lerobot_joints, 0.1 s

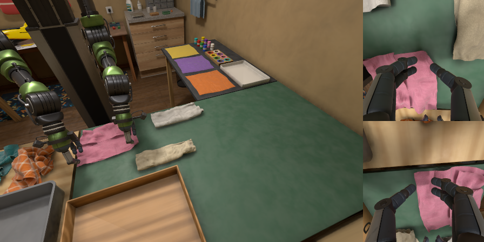R joints -30 26 51 -22 -47 -141, 591 47 56, -8 0 -100, -100 -4 8, 31, tips 0 -25 146, 12 24 146, -12 23 146. L joints 7 10 75 13 -52 159, 572 268 56, -8 0 -100, 98 -15 -8, 25, tips 0 22 145, 12 -21 147, -12 -21 147. Torso joints 752. Base. Camera 1090 342 600, -68 21 -70, 33 94 -4
{"right_j1.pos": -30.1, "right_j2.pos": 26.4, "right_j3.pos": 51.2, "right_j4.pos": -21.6, "right_j5.pos": -47.4, "right_j6.pos": -141.5, "right_grip.pos": 25, "right_thumb_x.pos": 0.0, "right_thumb_y.pos": -24.6, "right_thumb_z.pos": 145.8, "right_index_x.pos": 11.5, "right_index_y.pos": 23.7, "right_index_z.pos": 146.4, "right_middle_x.pos": -11.5, "right_middle_y.pos": 23.1, "right_middle_z.pos": 146.3, "left_j1.pos": 7.5, "left_j2.pos": 10.2, "left_j3.pos": 75.1, "left_j4.pos": 12.8, "left_j5.pos": -51.8, "left_j6.pos": 159.0, "left_grip.pos": 20, "left_thumb_x.pos": 0.0, "left_thumb_y.pos": 21.8, "left_thumb_z.pos": 145.1, "left_index_x.pos": 11.5, "left_index_y.pos": -20.7, "left_index_z.pos": 146.5, "left_middle_x.pos": -11.5, "left_middle_y.pos": -20.8, "left_middle_z.pos": 146.5, "t1.pos": 752.2, "forward.pos": 0.0, "left.pos": 0.0, "turn_left.pos": 0.0}

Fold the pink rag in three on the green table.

{"right_j1.pos": -30.9, "right_j2.pos": 24.8, "right_j3.pos": 52.8, "right_j4.pos": -24.1, "right_j5.pos": -46.9, "right_j6.pos": -138.4, "right_grip.pos": 25, "right_thumb_x.pos": 0.0, "right_thumb_y.pos": -24.3, "right_thumb_z.pos": 145.8, "right_index_x.pos": 11.5, "right_index_y.pos": 24.1, "right_index_z.pos": 146.4, "right_middle_x.pos": -11.5, "right_middle_y.pos": 24.1, "right_middle_z.pos": 146.3, "left_j1.pos": 7.1, "left_j2.pos": 10.3, "left_j3.pos": 73.9, "left_j4.pos": 10.4, "left_j5.pos": -49.1, "left_j6.pos": 162.8, "left_grip.pos": 13, "left_thumb_x.pos": 0.0, "left_thumb_y.pos": 19.8, "left_thumb_z.pos": 145.1, "left_index_x.pos": 11.5, "left_index_y.pos": -18.7, "left_index_z.pos": 146.5, "left_middle_x.pos": -11.5, "left_middle_y.pos": -18.8, "left_middle_z.pos": 146.5, "t1.pos": 752.2, "forward.pos": 0.0, "left.pos": -0.1, "turn_left.pos": 0.0}
